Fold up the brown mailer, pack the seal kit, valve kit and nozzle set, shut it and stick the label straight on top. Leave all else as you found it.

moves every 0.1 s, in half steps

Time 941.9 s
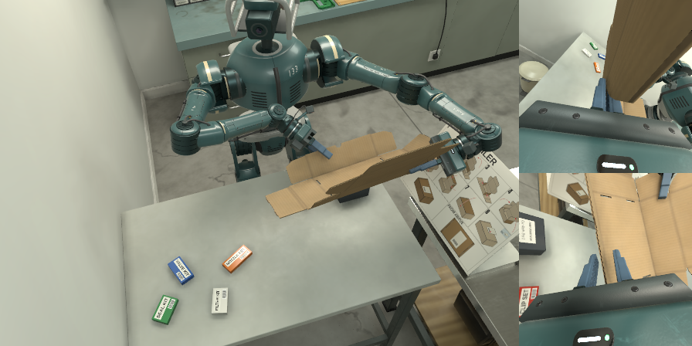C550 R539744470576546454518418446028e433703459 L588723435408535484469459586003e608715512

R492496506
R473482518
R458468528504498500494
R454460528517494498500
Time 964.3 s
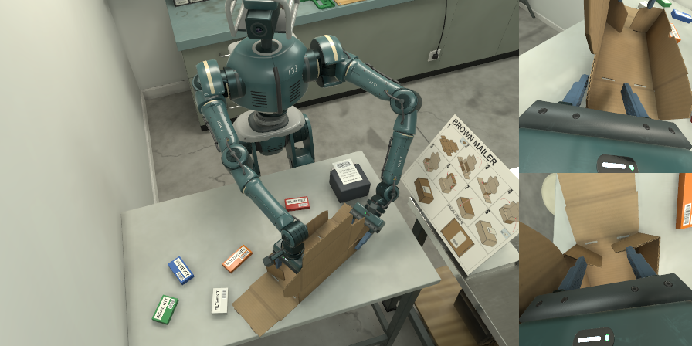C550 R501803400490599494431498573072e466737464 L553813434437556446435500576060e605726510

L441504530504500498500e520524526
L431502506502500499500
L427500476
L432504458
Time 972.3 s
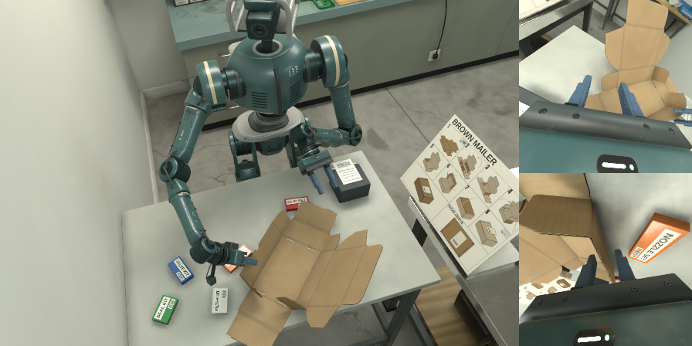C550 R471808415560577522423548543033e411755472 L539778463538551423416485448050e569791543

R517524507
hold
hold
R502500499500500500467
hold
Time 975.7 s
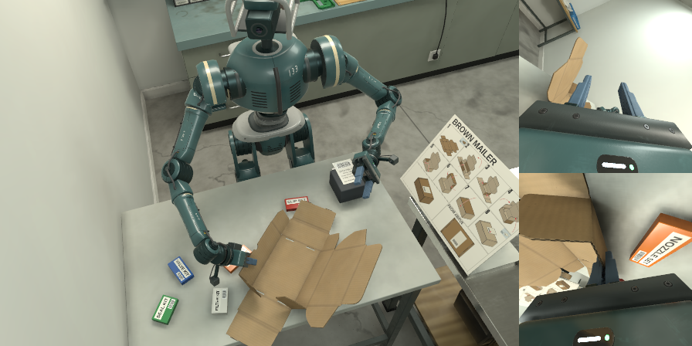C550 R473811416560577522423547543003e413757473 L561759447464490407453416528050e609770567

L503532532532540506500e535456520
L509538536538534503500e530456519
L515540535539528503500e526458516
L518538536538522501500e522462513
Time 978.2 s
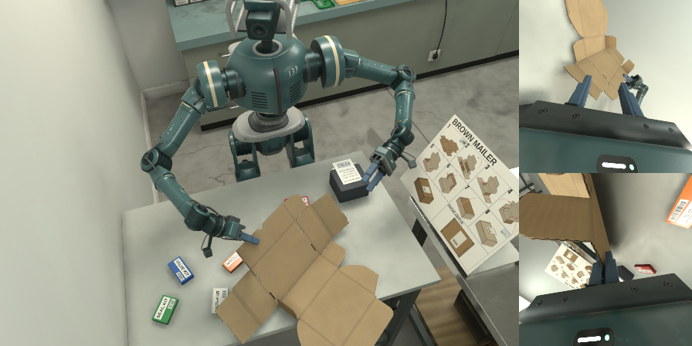C550 R479782419577563494447569549003e393754483 L569775464436536432459409490050e620751574

R549494527492518488500
R548490532495508494500
R532490524498504496500
R515496512
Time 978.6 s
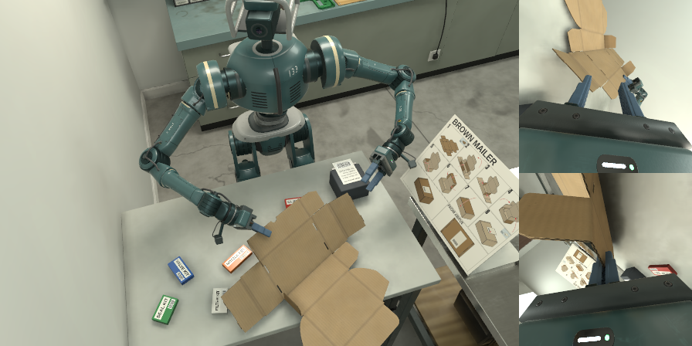C550 R488780424579559484455574551003e392755485 L569775464436536432459409490050e620751574

hold
R500500500499498498500
hold
hold
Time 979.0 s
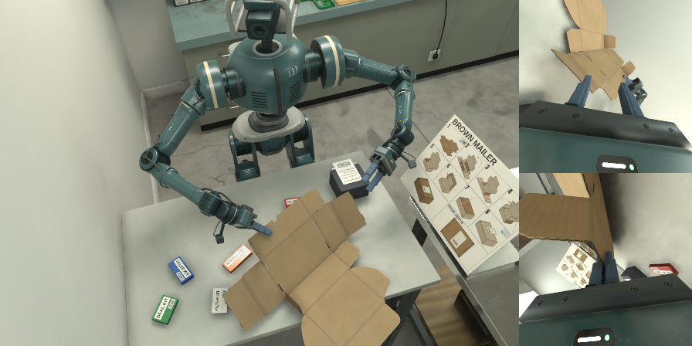C550 R489780425580559485455574550003e392755485 L569775464436536432459409490050e620751574

L498508501511498508490
L497514499519498515500
L495520498526496520500
L495522498530496523500
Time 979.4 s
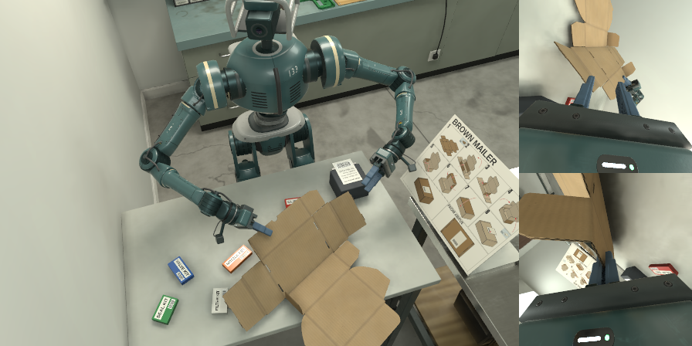C550 R489780425580559485455574550003e392755485 L569777464434538435466408481040e620752573

L496522500532496524500
L494522501532496524500
L494522501530496523500
L493522499530496523500
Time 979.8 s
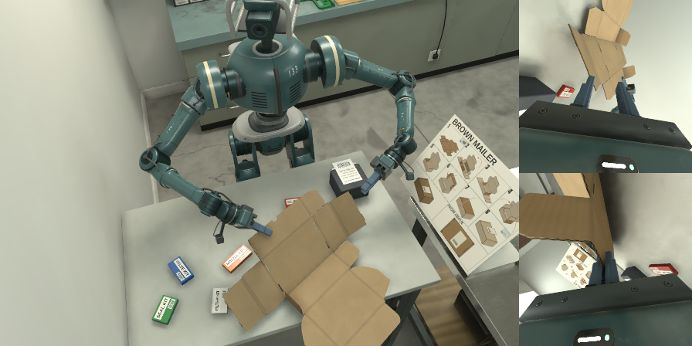C550 R489780425580559485455574550003e392755485 L568782464429541442483411458040e619754569

L495522498530496523500
L496522500532496524500
L496522500532496524500
L493520499530496523500
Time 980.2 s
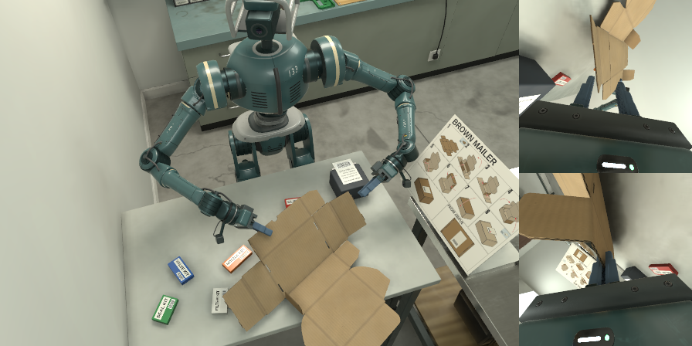C550 R489780425580559485455574550003e392755485 L566787463424540449500421438040e618757565

L493522499530496523500
L487522497530496523500
L468528485522498516500
L447530471511498508477
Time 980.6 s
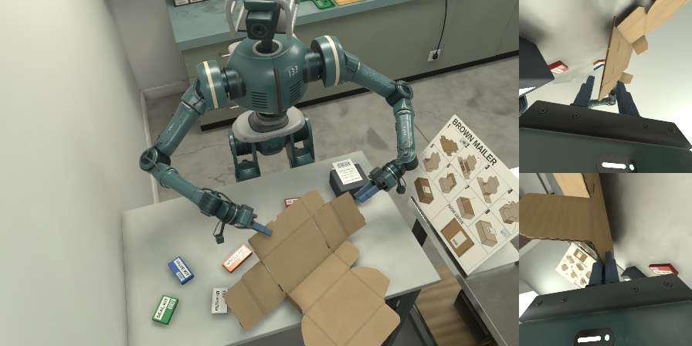C550 R489780425580559485455574550003e392755485 L563792462418537456514439422040e615761560

L438530466
L445526472
L467516483500500500500
hold
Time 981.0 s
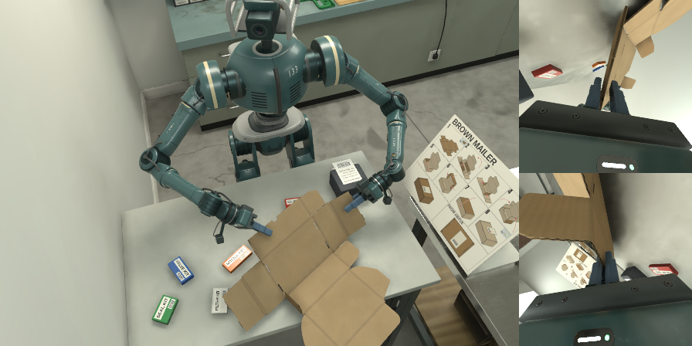C550 R488780425580559485455574550003e392755485 L552798456418537456515440421017e611766553

hold
L502498499500500500483
hold
hold
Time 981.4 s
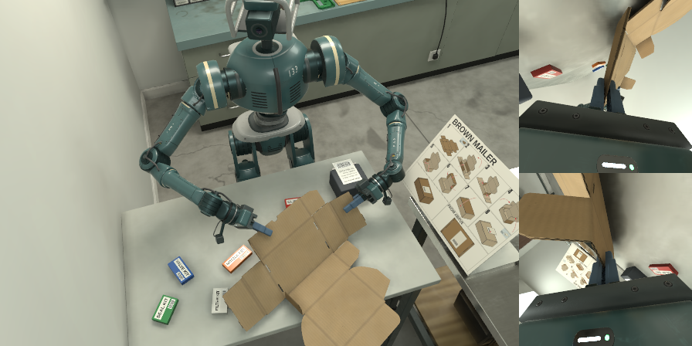C550 R489780425580559485455574550003e392755485 L552798456418537456515440421003e611766553

hold
L498500501501500497500
R496506502501498502500 L496502502501506488500
R494510501504498503500 L492504502501512479500
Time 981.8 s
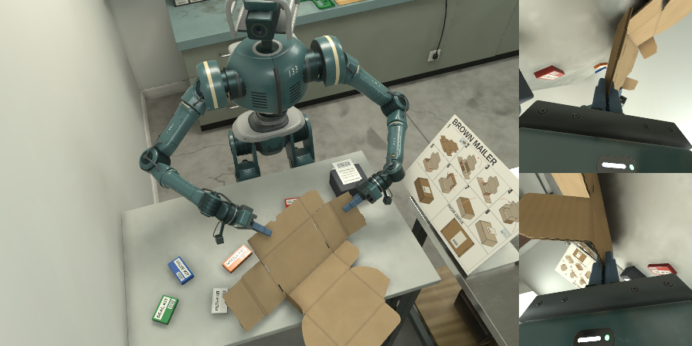C550 R488781425579559486454573550003e392755485 L551798456418541459509440421003e611766552

R492514502504496504500 L487504502501516470500
R492516502504494504500 L486506503501518466500
R492520502505494506500 L486506503503518465500
R493522499507496505500 L483506502504516464500
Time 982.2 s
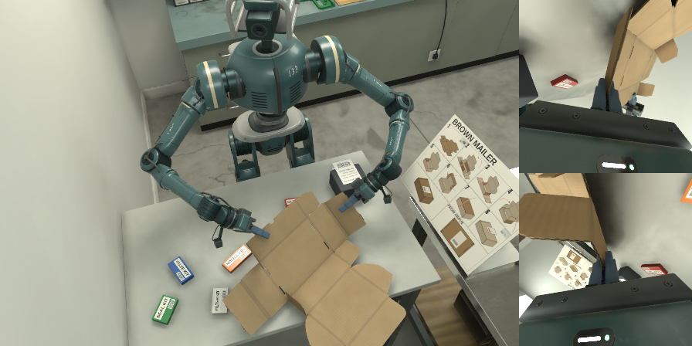C550 R486784425578562491450570551003e393755484 L549799457425558469487441420002e613761546

R493520499507496505500 L481506503504514464500
R495520498507496505500 L480508501504514464500
R496522496505496506500 L480508501507514465500
R496522496505496506500 L481508498509512464500
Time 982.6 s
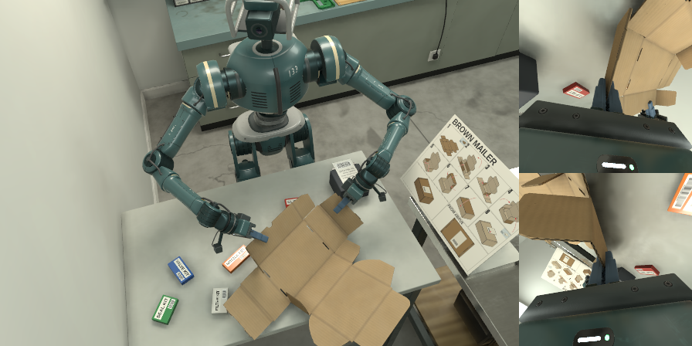C550 R484789424574567498444564552003e395756483 L545800457443580480462453421002e612757536

R496524493507496505500 L479510499509510464500
R498524492507496505500 L478512500508508462500
R498528492505494506500 L478516500506506463500
R498530492505494506500 L478518500506504463500
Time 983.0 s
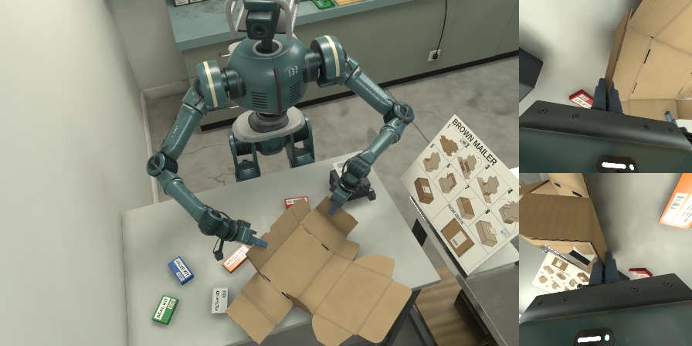C550 R483795422570571504438559552003e399756480 L541803457467593487446470421002e607754525

R500536491507496505500 L478522500505502462500
R503538487508494507500 L477526498503500462500
R505544484508494507500 L477534498498498465500
R507548483508494507500 L479538499491496469500
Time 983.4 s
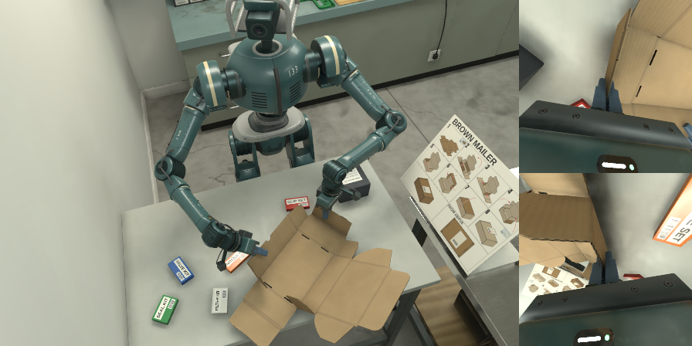C550 R483804419566575511432552552003e406757476 L537809457494599488441486420002e598754514

R506544486507496505500 L486536503480494483500
R506532490504498504500 L492528506471496501500
R507520496504498503500 L497520508473498509500
R504510500 L499512507479500511500
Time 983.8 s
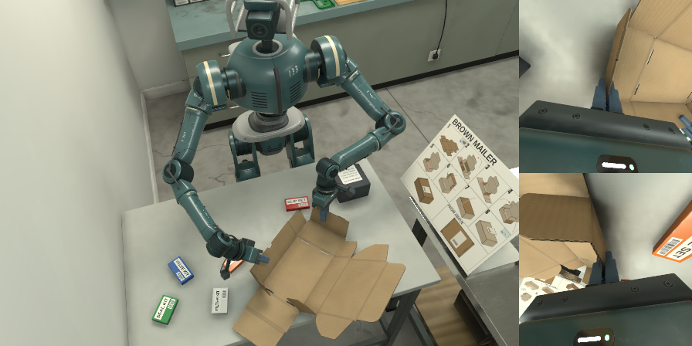C550 R484810417562577515429548551003e413758473 L536814458495595470444473422002e599758518

L501508506476500514500
R503502501 L504504507473500518533
L503502505481500512500
hold
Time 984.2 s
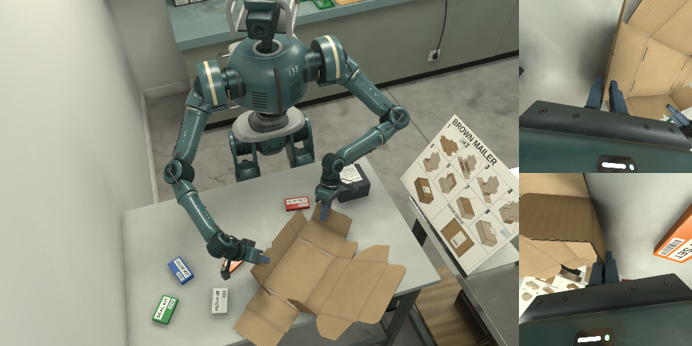C550 R484810417563576515429548552003e413759473 L536815460486589457448456427015e605760527

hold
hold
hold
L502496504500500500520
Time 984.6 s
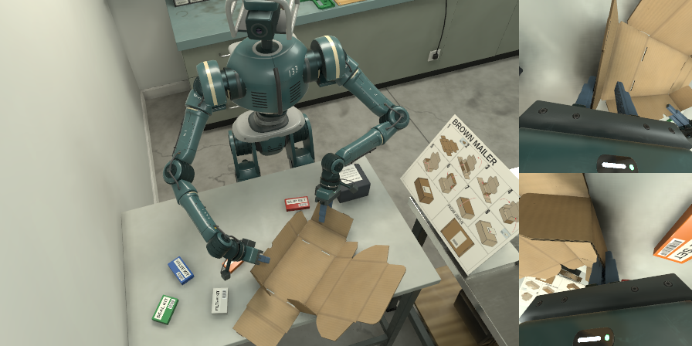C550 R484810417563576515429548552003e413759473 L536815459486589457447456427036e605761527

L508472516496500504500
L515448530492502506500
L528440529487508505500
L538446517484518499500
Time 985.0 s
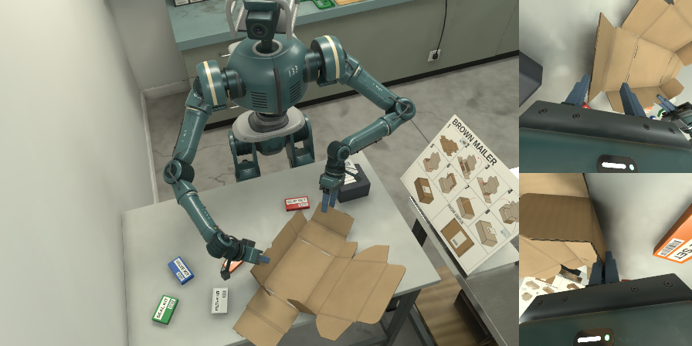C550 R484811417563576515429548552003e413759473 L540805465481585451446449433056e611757534

L544460494481526498500
L543474474481532498500
L542486459484534499500
L538490452484534499500
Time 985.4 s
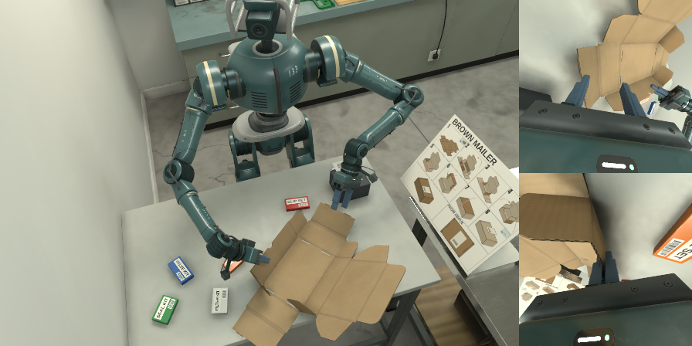C550 R484811417563576515429548552003e413759473 L548800460471579446434443451056e618749541

L536490448484534499500
L536490448484534499500e507472492
L537490445484534499500e504474487
L536492448482534500500
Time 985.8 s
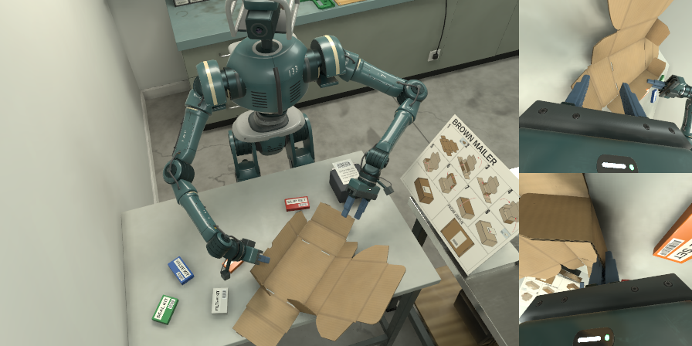C550 R484810417563576515429548552003e413758473 L556798448458573446425439476056e620743540

L528498452479532504500
L521506458474526506500
L515514463471522510500
L511518465470518511500
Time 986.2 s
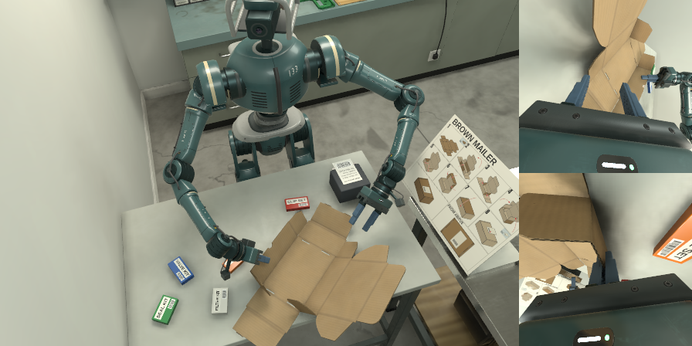C550 R484811417563576515429548552003e413759473 L561799439444561444425433502056e618747538

L511518465469516514500
L511518468469516514500
L510518470469516514500
L508518471468516512500
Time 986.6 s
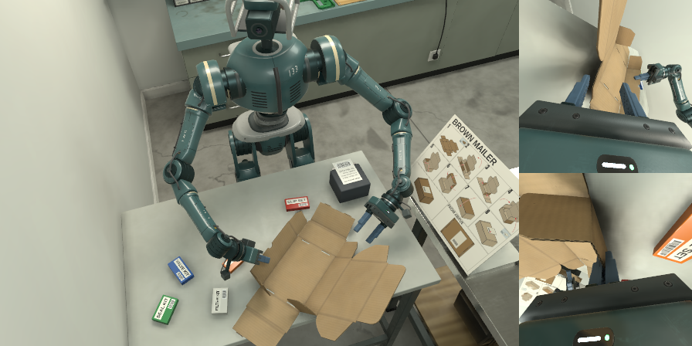C550 R484811417563576515429548552003e413758473 L564803431430539439436429529056e609761537

L508516476471514510500
L506512481479510508500
L504506489489506505500
hold
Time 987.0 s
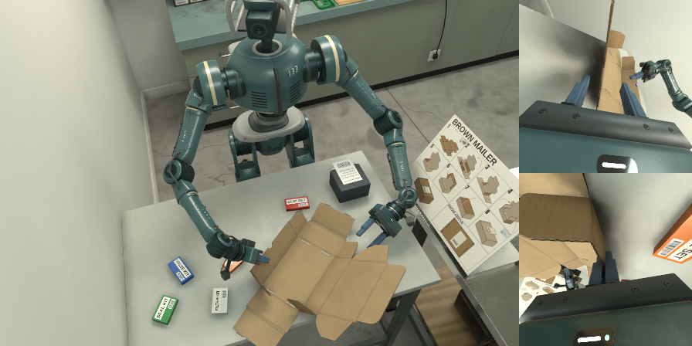C550 R484811417563576515429548552003e413758473 L565805428424527440442430542056e601768532

hold
L500500500499500498500
hold
hold
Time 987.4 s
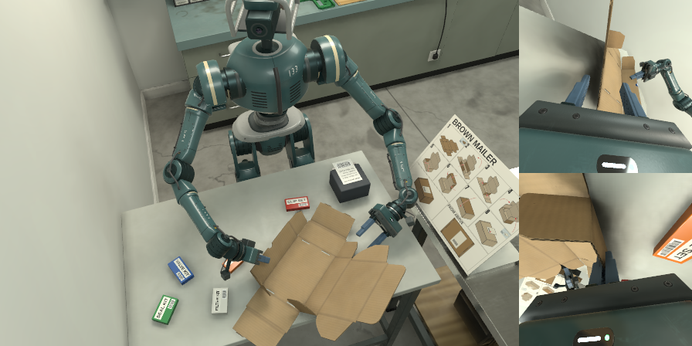C550 R484811417563576515429548552003e413758473 L565805428425527440442431542056e601768532

L495512482506500508478
L483522462510502515500
L453526447
L431526443504500503472
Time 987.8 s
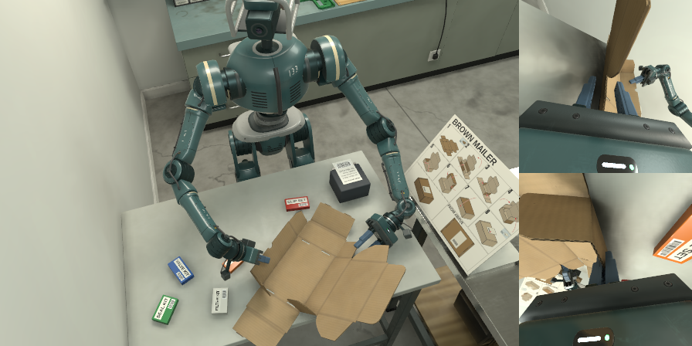C550 R484811417563576515429548552003e413758473 L561809421422524442447425540035e593768522

L428522447
L443518457
L468512476
hold
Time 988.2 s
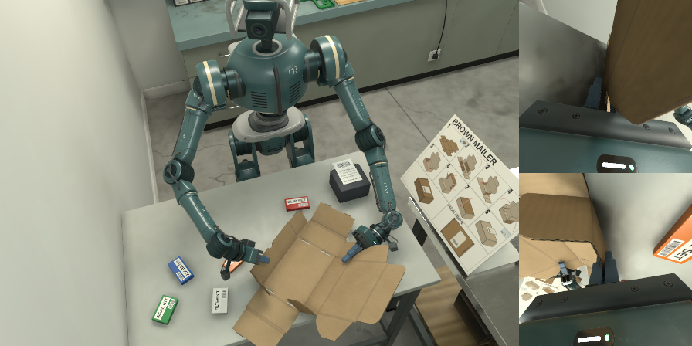C550 R484811417563576515429548552003e413758473 L548813412422525442447425539016e580767511

hold
L502500499500500500484
L500500500
hold
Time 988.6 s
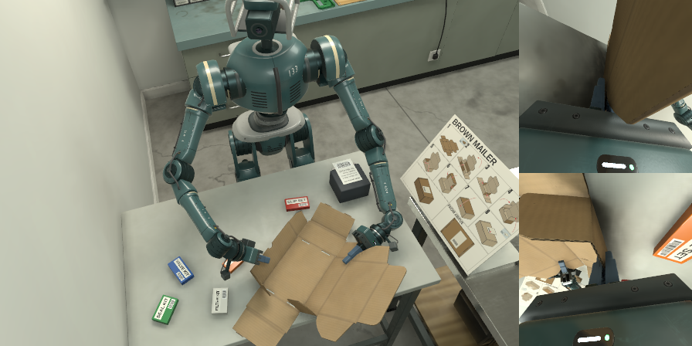C550 R484811417563576515429548552003e413758473 L548813412422525442447425539006e580767511

hold
hold
hold
R504494504501504502500 L503492501493502490500
R510488511502506504500 L504480503486506480500
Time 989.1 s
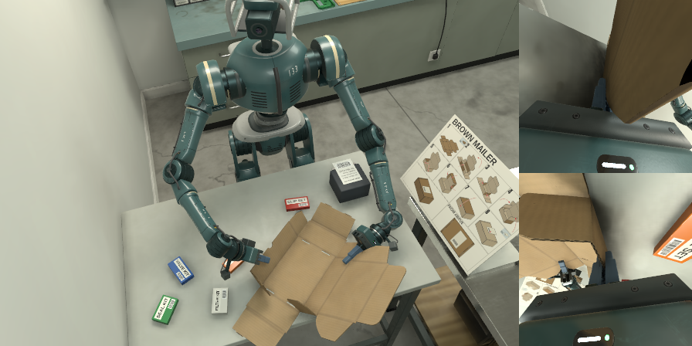C550 R484810417563576515430548553003e413759474 L548812412423526442445427540003e582767512

R512488514502508504500 L504476504480508474500
R513494516503508505500 L503480505478508473500
R513500516504508504500 L502486508475510472500
R514500515504508504500 L502488508475510472500
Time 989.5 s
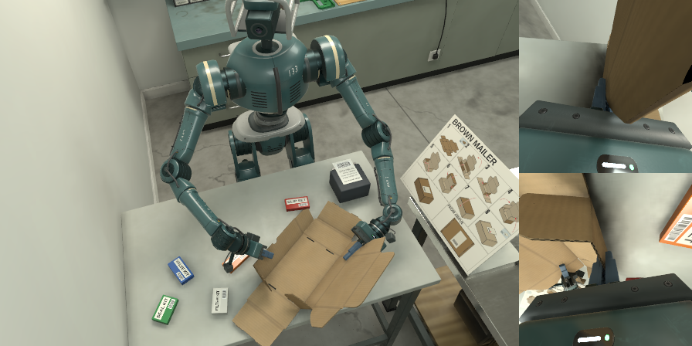C550 R487808420562577512432546557003e410759475 L548808413424531443437443552003e588767516

R514500515504508504500 L502488508475508472500
R514500515504508504500 L501488511473508473500
R514500515504510504500 L501490511473510473500
R513500516504510504500 L501494511473510473500
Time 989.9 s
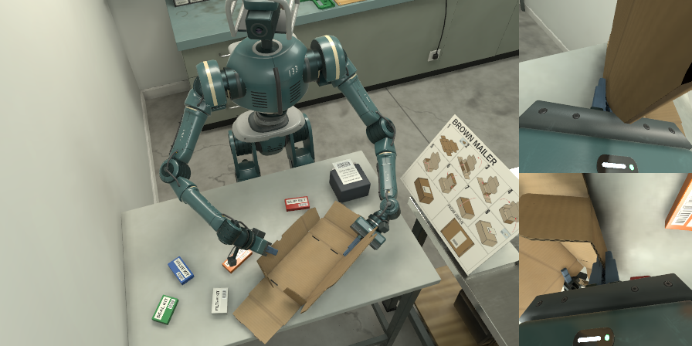C550 R491808424561579510435543563003e410759475 L548806415428536441431471566003e593767520

R513502516504508504500 L501498511474510475500
R513504513504508503500 L502500513475508477500
R511508512504506503500 L503504510478506480500
R506512508504504503530 L504510507483506484500
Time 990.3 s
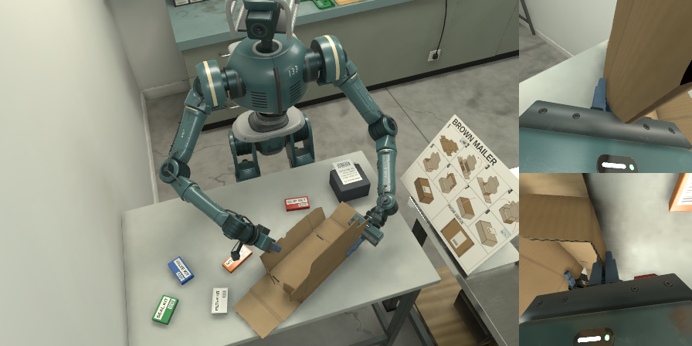C550 R494809427560579507439540568003e409760476 L548806418430538439432494574003e595768524

R504510504 L504508503
R503502501 L501504502496502497500
R502498499501500502500
L498502501
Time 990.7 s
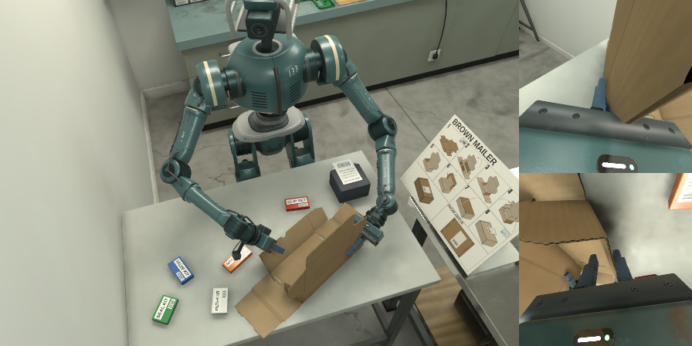C550 R495810427560580508439539569029e410760476 L549807418431538438433500575003e595769525

hold
R497496499
R483474497
R465452493
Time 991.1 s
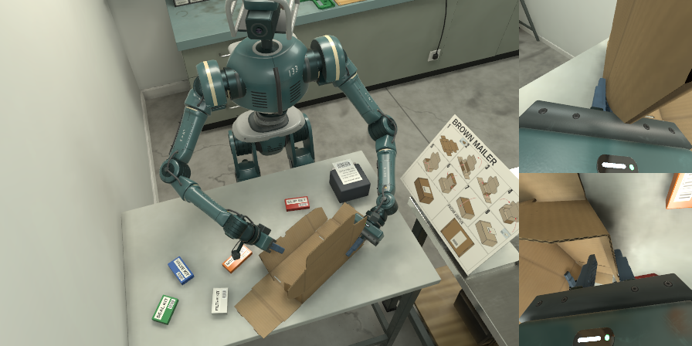C550 R493808427559580508439538569033e409759476 L549807418431538438433500574003e595769525

R460442487500502504500
R467446479499502512500
R486458464497502521500
R503476456497504530540
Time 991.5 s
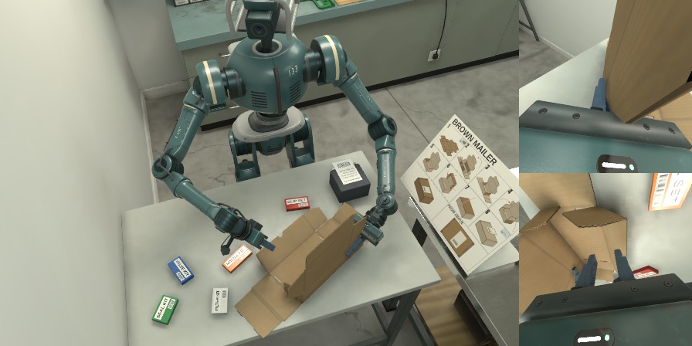C550 R487798424555584507437535569033e407752473 L548807418431538438433500575003e595769525

R511482452497506535540
R512482449497506538540
R511482450496504536540
R511482450496504536540
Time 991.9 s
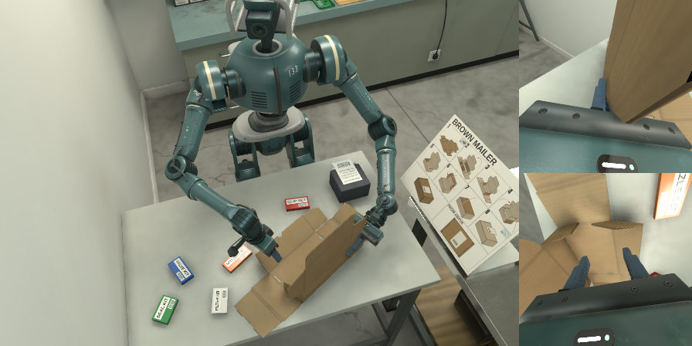C550 R489794412529596503433518572065e421745464 L548807418431538438434500575003e595769525

R510482453496506536540
R511480454497506533534
R509482460497504529500
R507486470497502521500
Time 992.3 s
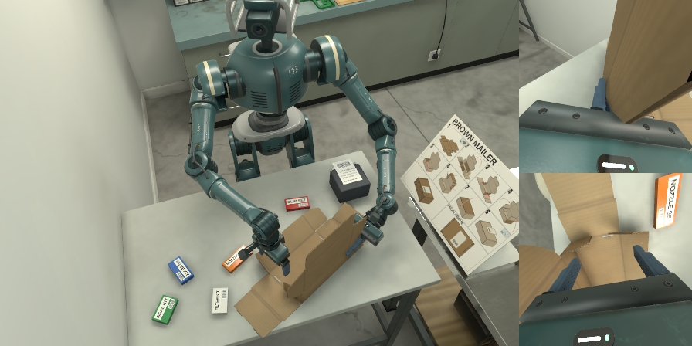C550 R491790403505600501433503574101e440736459 L548807418431538439434500575003e595769525

R503492483497502513500
hold
hold
hold
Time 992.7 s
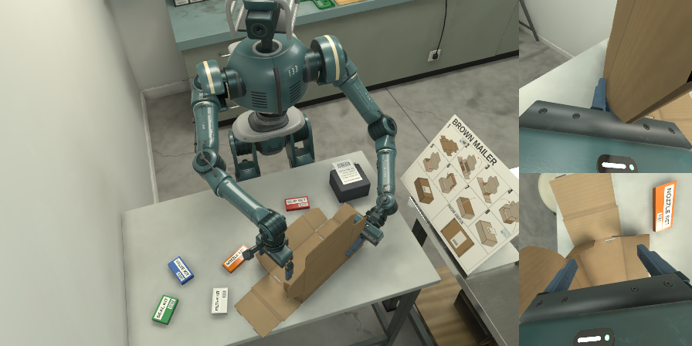C550 R492789401500600500433500574108e445734459 L548807418431538439434500575003e595769525

R500502500
hold
R500502500
R500502500
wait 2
R500502500
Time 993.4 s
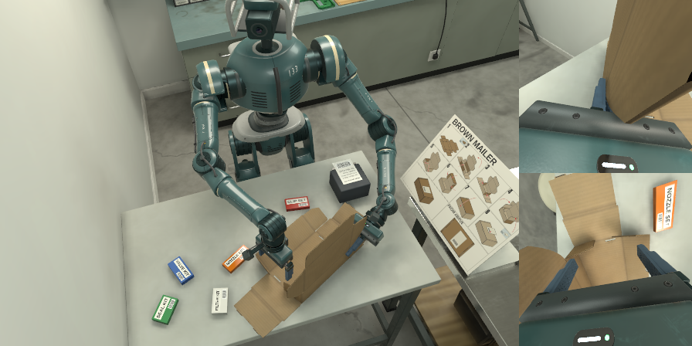C550 R492789401500600500433500574108e445734459 L548807418431538439434500575003e595769525

R500506500e500510500 L500500500e504504503
R500516500e500518500 Le508510503
R500524500e500524500 Le513514503
R500524500e500524500 Le513516503
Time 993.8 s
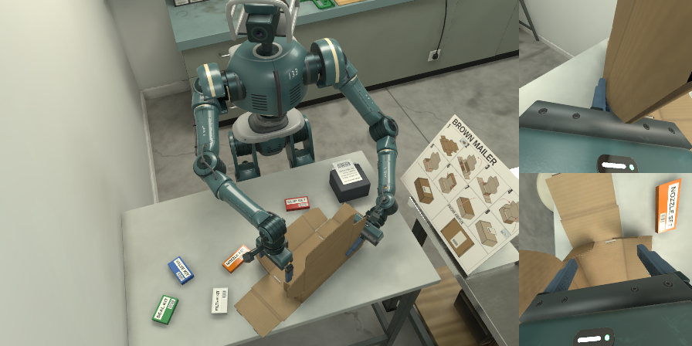C550 R492793401500600500433500574108e445737459 L548807418431538438433500575003e596770525

R499520498e500520500 L500502500e510514502
Re500512500 Le504508500
R502502499
hold
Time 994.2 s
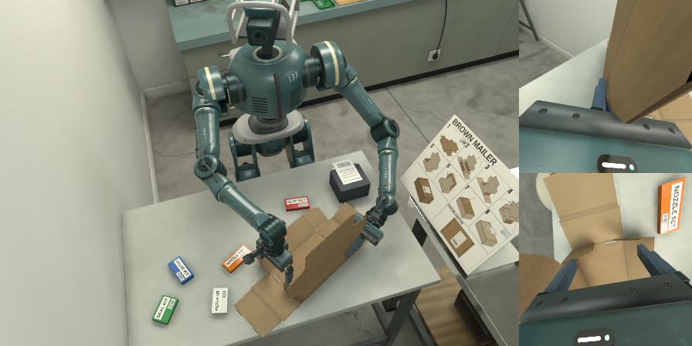C550 R492795401500600500433500574108e445740459 L548807418431538439434500575003e598772525

hold
hold
R484506522
R468510543
R458518550
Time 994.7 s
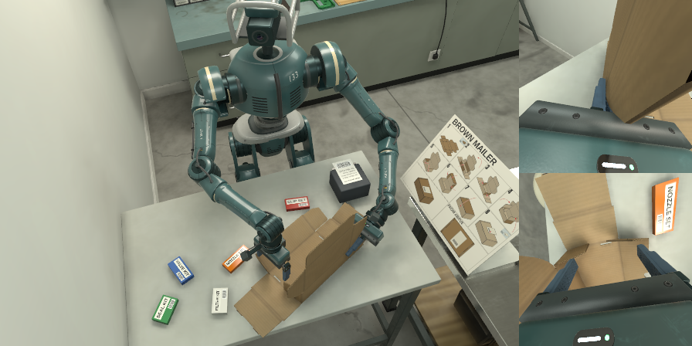C550 R490796404500600500433500574108e437743459 L548807418431538439434500575003e598772525

R464524548
R478536531
R492542511
R503534496
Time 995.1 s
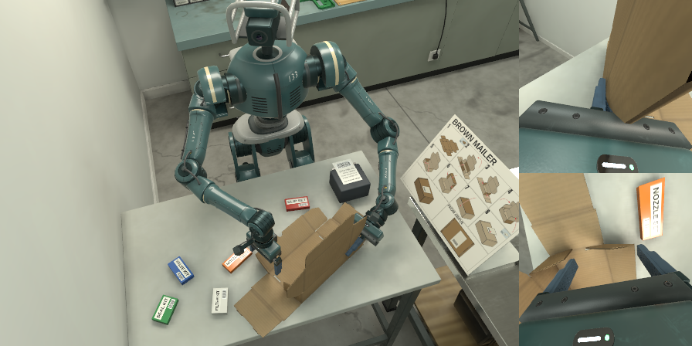C550 R483802412500600499433500575108e428748462 L548807418431538439434500575003e598772525

R507522492
R509510491
R509506491
R511498486
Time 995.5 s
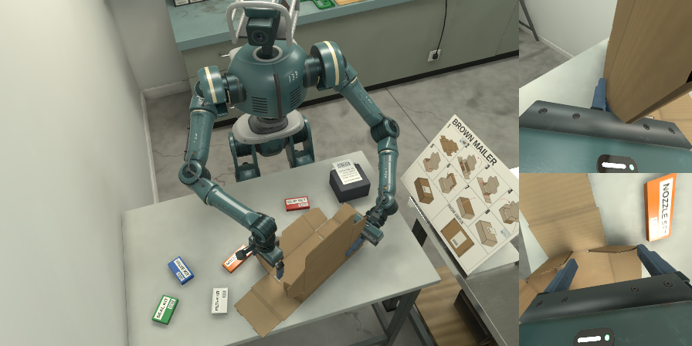C550 R485806410500600500433500574108e431748462 L548807418431538439434500575003e598772525

R515490481
R522484478
R525486474
R526488471
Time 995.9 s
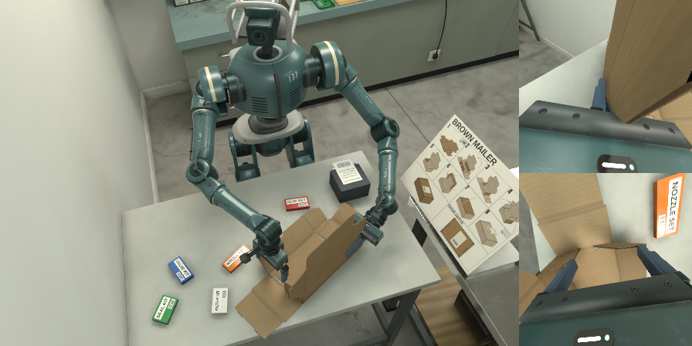C550 R489803405500600500433500574108e438746460 L549807418431538438433500574003e598772525

R526492471500500500493
R524498472
R520502477498500501484
R514506484
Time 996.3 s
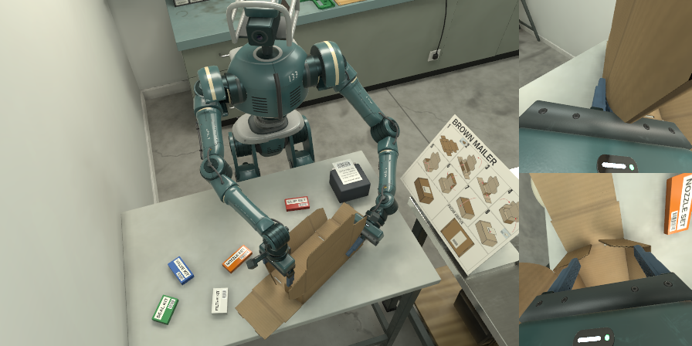C550 R494802400499600501433499574093e450742460 L549807418431538438433500574003e598772525

R510508488
R505506493
hold
hold
